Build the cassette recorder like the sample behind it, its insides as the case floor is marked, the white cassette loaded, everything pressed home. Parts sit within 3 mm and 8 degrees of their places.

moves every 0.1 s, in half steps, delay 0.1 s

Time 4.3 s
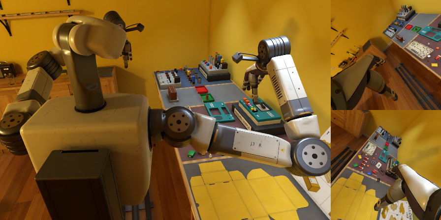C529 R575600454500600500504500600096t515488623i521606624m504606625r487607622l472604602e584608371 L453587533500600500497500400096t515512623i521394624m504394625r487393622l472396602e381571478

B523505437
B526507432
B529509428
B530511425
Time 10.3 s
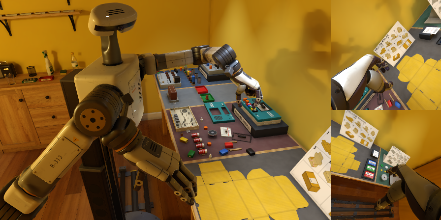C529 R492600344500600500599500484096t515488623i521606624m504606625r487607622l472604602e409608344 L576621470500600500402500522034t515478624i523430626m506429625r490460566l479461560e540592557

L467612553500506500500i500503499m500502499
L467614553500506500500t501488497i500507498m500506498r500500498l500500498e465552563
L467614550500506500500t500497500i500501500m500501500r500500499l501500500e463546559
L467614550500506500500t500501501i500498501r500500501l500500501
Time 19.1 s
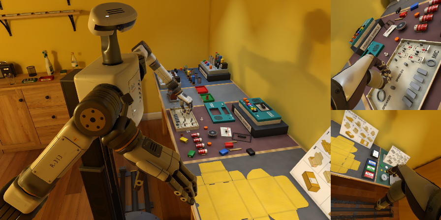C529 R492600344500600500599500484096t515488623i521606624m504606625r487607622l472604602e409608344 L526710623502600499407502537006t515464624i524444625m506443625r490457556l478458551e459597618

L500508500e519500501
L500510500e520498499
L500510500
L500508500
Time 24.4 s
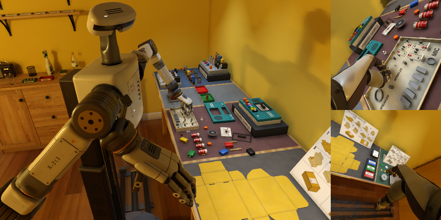C529 R492600343500600500599500484096t515488623i521606624m504606625r487607622l472604602e409608345 L526713623501600500407501537000t515459623i524446624m506446622r490458558l479459553e469595618

L500500500t500506501i500494501m500493503r500502507l500501503
L502502501t500510501i500493501m500492503l501502504
L502500501t499510501i500493501m500491503l501502503
L500496500t500506501i500497501m500491504r500500502l500501503
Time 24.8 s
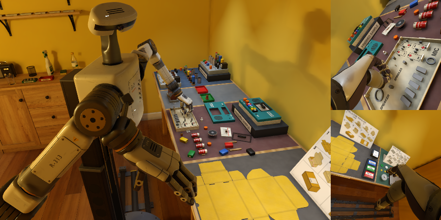C529 R492600344500600500599500484096t515488623i521606624m504606625r487607622l472604602e409608344 L526713623501600500407501537004t515462623i523442624m506444623r490460563l479460555e468595618

L500490500t500501500m500491504
L500482500m500499500
L503474499500502500500t500499500m500502499l500500501
L508468496500506500500
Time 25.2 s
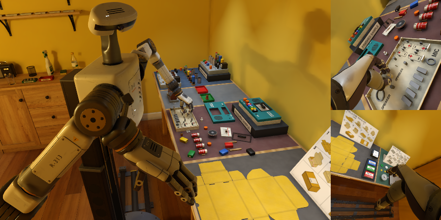C529 R492600344500600500599500484096t515488623i521606624m504606625r487607622l472604602e409608344 L526711623500600500407500537018t515469624i523437626m506435626r490460566l479461559e466594618

L522472486500514500500t500505501i500495500m500496500
L542484473500524500500t500505500
L567500461500538500500
L587512450500550500500t500502500
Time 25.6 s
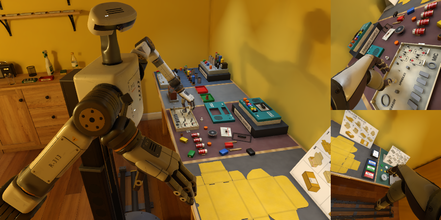C529 R492600344500600500599500484096t515488623i521606624m504606625r487607622l472604602e409608344 L530706621500600500411500546024t515472625i523434626m506433625r490460566l479461559e465592618

L590518447500552500500
L579520454500544500500
L555518467500532500500
L533518479500520500500
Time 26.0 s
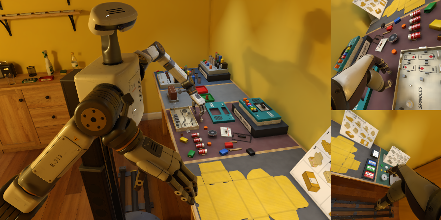C529 R492600344500600500599500484096t515488623i521606624m504606625r487607622l472604602e409608344 L547709611500600500431500572027t515474625i523432626m506432626r490460566l479461559e481600615

L516516491500510500500
L505514496
L502510501
L499506502
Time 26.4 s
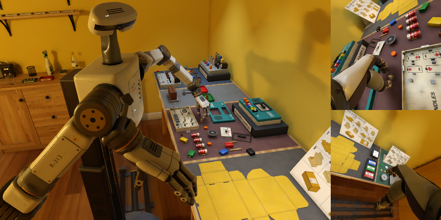C529 R492600344500600500599500484096t515488623i521606624m504606625r487607622l472604602e409608344 L552712608500600500438500579027t515474625i523432626m506432626r490460566l479461559e487604612

hold
L500502500
hold
hold
hold
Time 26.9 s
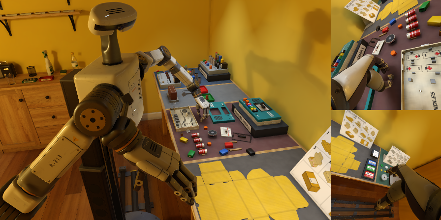C529 R492600344500600500599500484096t515488623i521606624m504606625r487607622l472604602e409608344 L552713608500600500438500579027t515474625i523432626m506432626r490460566l479461559e488605612

L500502500
L500506500
L500512500
L498516499
L498518499
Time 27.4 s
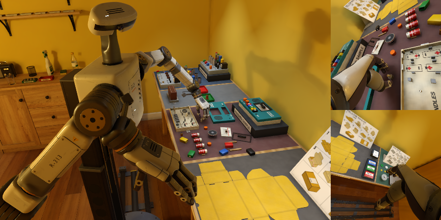C529 R492600344500600500599500484096t515488623i521606624m504606625r487607622l472604602e409608345 L552714608500600500438500579027t515474625i523432626m506432626r490460566l479461559e489606612

L500520500
L500516500
L500510500t500494500i500507500m500506500
hold
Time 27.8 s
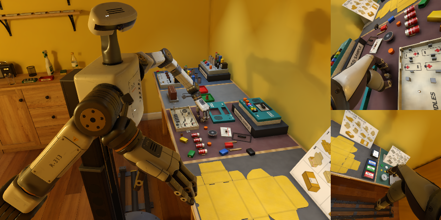C529 R492600344500600500599500484096t515488623i521606624m504606625r487607622l472604602e409608345 L551718608500600500438500579027t515474625i523432626m506432626r490460566l479461559e490608611

Lt500494500i500507500m500506500
Lt500495500i500507500m500506500
Lt500495500i500507500m500506500
Lt500495499i500507499m500506499
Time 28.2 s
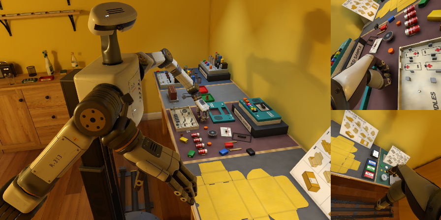C529 R492600344500600500599500484096t515488623i521606624m504606625r487607622l472604602e409608345 L551718608500600500438500579011t515467625i524442626m506441626r490460566l479461559e490609611

Lt500500499i500502499m500506500
Lt501492498i499505498m500502499
Lt502485495i498507497m500504497r500500498l500499498
Lr500500497l501499497
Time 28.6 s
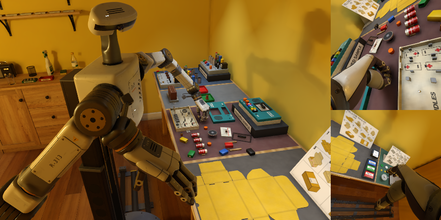C529 R492600344500600500599500484096t515488623i521606624m504606625r487607622l472604602e409608345 L552718608500600500438500579008t515467625i524444626m506444626r490460566l479461559e490609611

Lt502487496
L500496500i498508498r500500497l501499498
L500492500t502489497m499505498r500500497l500500498
L499482502l500500498
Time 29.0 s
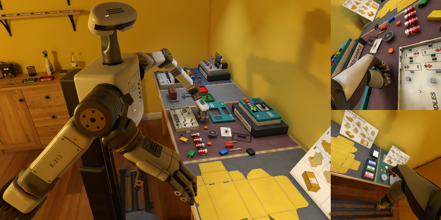C529 R492600344500600500599500484096t515488623i521606624m504606625r487607622l472604602e409608345 L552718608500600500438500579006t514465624i524444626m506443625r491460562l479460556e490608611

L499474502r500500497l500500498
L494468501500504500500
L487464501500508500500r499499497l500499498
L469466506500520500500
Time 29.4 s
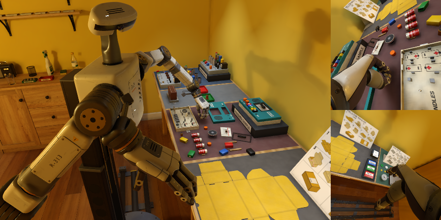C529 R492600344500600500599500484096t515488623i521606624m504606625r487607622l472604602e409608345 L551712608500600500440500580006t514465624i524444626m506443625r491460559l479460553e488605612

L453472509500532500500
L432482512500544500500r500499499l500499499
L418488515500552500500t503487496i498508497
L421496514499550502500t503485495i498509496m500506497r500499499l500499499
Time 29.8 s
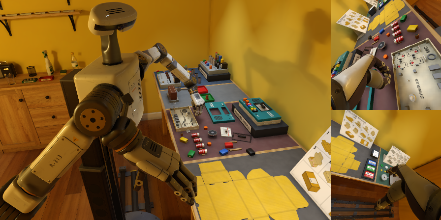C529 R492600344500600500599500484096t515488623i521606624m504606625r487607622l472604602e409608345 L540707610501600500460500592006t514465624i524444626m505443625r490459557l478459552e482601615

L436502513499542502500t503484495i498510496r500499499
L458508508499526502500t503483494m500507497
L478510504500514500500r500499499
L492512502
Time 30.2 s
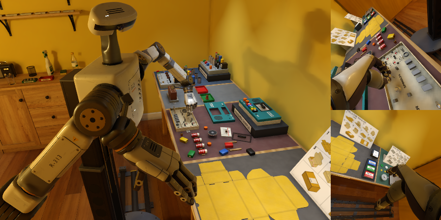C529 R492600344500600500599500484096t515488623i521606624m504606625r487607622l472604602e409608345 L529708612500600500484500599006t514465624i524445626m506444625r490458556l478458551e479600616

L497512501502502501500
L500510500
hold
hold
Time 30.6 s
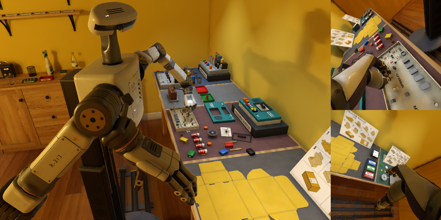C529 R492600344500600500599500484096t515488623i521606624m504606625r487607622l472604602e409608345 L528710612500600500486500599006t514465624i524445626m506444625r490457556l478458551e480601615

hold
L500502500497500501500
L502502501493500503500
L502504501492500504500
L502506501492500504500
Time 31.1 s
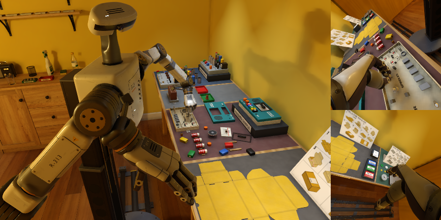C529 R492600344500600500599500484096t515488623i521606624m504606625r487607622l472604602e409608345 L528710612499600498486502599006t514465624i524445626m506444625r490457556l478458551e482602615

L500508500495500504500
L500508500
L500508500
L500508500
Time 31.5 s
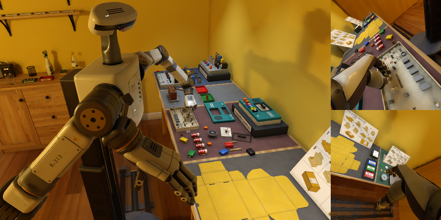C529 R492600344500600500599500484096t515488623i521606624m504606625r487607622l472604602e409608345 L528712613497600495486505599005t514465624i524445626m506444625r490457556l478458551e484604614

L500510500
L500510500
L500510500
hold
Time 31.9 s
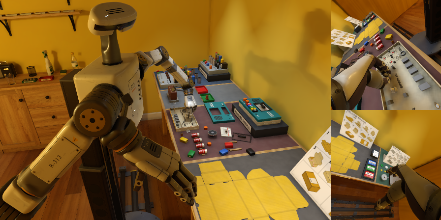C529 R492600343500600500599500484096t515488623i521606624m504606625r487607622l472604602e409608345 L528713612497600495486505599005t514465624i524445626m506444625r490457556l478458551e485605613

hold
Lt503484495i497511496
hold
hold
L500508500t504481493i497512495m500508496
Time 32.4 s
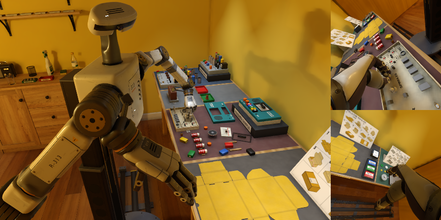C529 R492600343500600500599500484096t515488623i521606624m504606625r487607622l472604602e409608344 L528713612497600495486505599005t514465624i524445626m506444625r490457556l478458551e485605613

L500512500t504480493i497513495
L500518500
L500522500
L500524500
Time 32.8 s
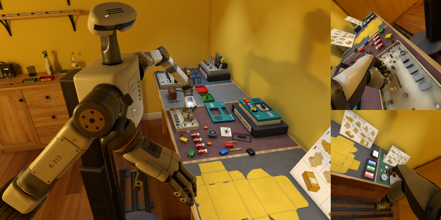C529 R492600343500600500599500484096t515488623i521606624m504606625r487607622l472604602e409608345 L528714612497600495486505599005t515465624i524445626m506444625r490457556l478458551e486606613

L500522500
hold
L500508500
L499502502
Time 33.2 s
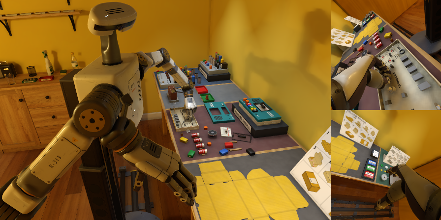C529 R492600343500600500599500484096t515488623i521606624m504606625r487607622l472604602e409608345 L528716612497600495486505599005t515465624i524445626m506444625r490457556l478458551e487608612

L500498500t503485495i498509496m500506498
Lt501495499i499503499m500502499
Lt500501500i500499500m500499500
L500500500t500503500i500497500m500497500
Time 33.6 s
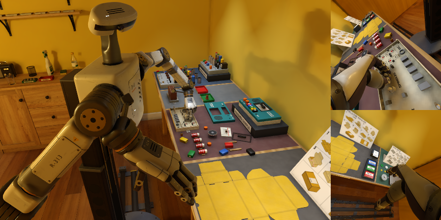C529 R492600344500600500599500484096t515488623i521606624m504606625r487607622l472604602e409608344 L528715612497600495486505599006t515465624i524445626m506444625r490457556l478458551e486607612

Lt500505500i500495500m500495500
Lt501506500i500490499m500493500r500500503l501502503
Lt501503500i500493499r500501503l500501503
Li500497500r500502507l500502505
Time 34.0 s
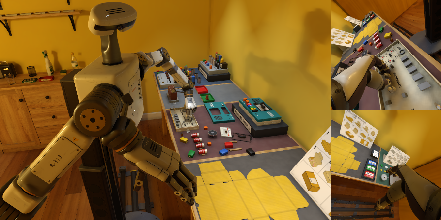C529 R492600344500600500599500484096t515488623i521606624m504606625r487607622l472604602e409608344 L528715612497600495486505599015t514469625i524440626m506439625r490457556l478458551e486607612

Lt500499500r500501503l500501503
Li500501500r500500502
L500498500r500500502l500500502
L500494500501500498500
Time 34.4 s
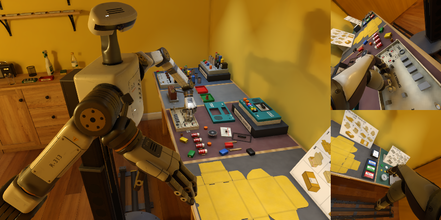C529 R492600344500600500599500484096t515488623i521606624m504606625r487607622l472604602e409608344 L528715612497600495486505599021t515471625i524435626m506435625r490459561l478460556e486607612

L501488503504500498500r500500502
L499480502505500496500r500500502l501500502
L499474502506500494500t500494500i500505500m500505500r500501503l501501502
L499476502505500496500
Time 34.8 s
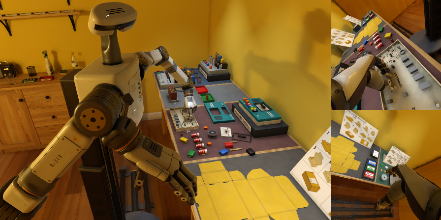C529 R492600344500600500599500484096t515488623i521606624m504606625r487607622l472604602e409608345 L528713613498600497486503599020t515471625i524436625m506435625r490459564l478460558e484605614

L499486502504500498500t500494500i500505500m500505500r500500501
L500494500t500496500i500505500m500505500
Lt500495498i500503499m500502499r500500499
L501504498t500498500i500502500m500502500r499500500
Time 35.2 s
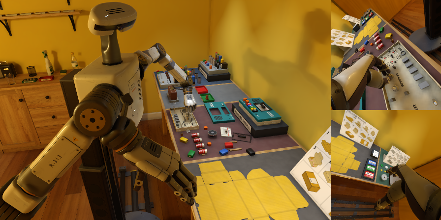C529 R492600344500600500599500484096t515488623i521606624m504606625r487607622l472604602e409608345 L528710613500600500486500599009t515465625i524441626m506441625r490460566l479461560e481601615

L500510500t500493498i499503499m500503499r500500499l500500499
L500516500t501488496i499506498m500506498r500500497l500500497
L500518500t500502500i500500501m500500501r500500501l501500500
L500520500t500504501m500498501r500500501l500500501
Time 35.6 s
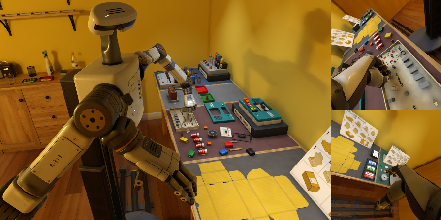C529 R492600344500600500599500484096t515488623i521606624m504606625r487607622l472604602e409608345 L528711613500600500486500599000t515459623i523445625m506445624r490460565l479461558e482602615

L501522498t500505502
L500520500
L501520503i500499500m501495504
Li500498499
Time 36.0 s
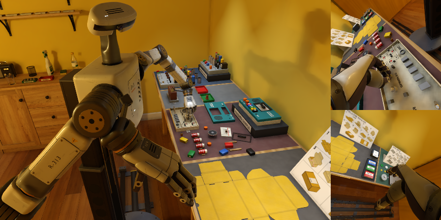C529 R492600343500600500599500484096t515488623i521606624m504606625r487607622l472604602e409608345 L528713612501600499486501599002t515463625i523445626m506447622r490460566l478461559e483604614

Lm501493505
Lm501492506
Lt500498499m501491506
Lm501490507
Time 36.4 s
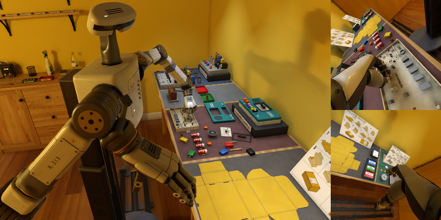C529 R492600343500600500599500484096t515488623i521606624m504606625r487607622l472604602e409608345 L528713612501600500486501599004t515464625i524443625m506448622r490460566l478461559e483604614

L499514504t500505499i501492500m500482506
L499506504t500506499m500480507
L499502504t500506500i500496501m500478507
Lt500502500m500479507
L501502496t500499500m500481506
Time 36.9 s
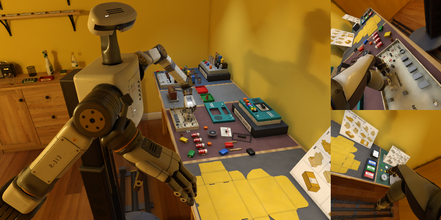C529 R492600343500600500599500484096t515488623i521606624m504606625r487607622l472604602e409608345 L528713613501600500486500599014t515469624i524436625m506443623r490460566l478461559e482603614

L502498497m500499500
L500486500m500511497
L499480502m500512496
L501472498
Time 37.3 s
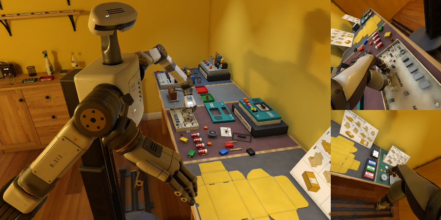C529 R492600344500600500599500484096t515488623i521606624m504606625r487607622l472604602e409608344 L528712613500600500486500599020t515469624i524437626m506430628r490460566l478461559e482603614

L506468492500502500500m500503499
L517472475500508500500t500513501i500488500m500488500
L530482455500514500500t500525501i500476500m500476500
L547492433499520502500t500523500i500477500m500477500
